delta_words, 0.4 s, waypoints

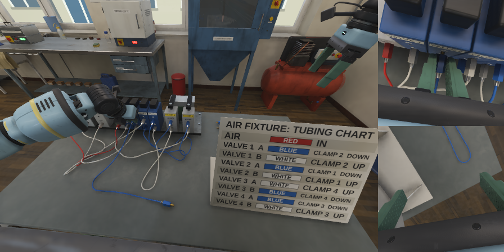R 408 178 419, -16 98 7, 39 -1 92, 110. L -258 412 466, 5 86 51, 100 0 -9, 15. Base. Head 5 44. Camera 1370, 0 69 72, 100 0 0

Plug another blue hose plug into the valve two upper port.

R down 2 away 2 tipaway 0 L right 1 down 1 away 17 tipaway 1 close 14 B500500500 E501500
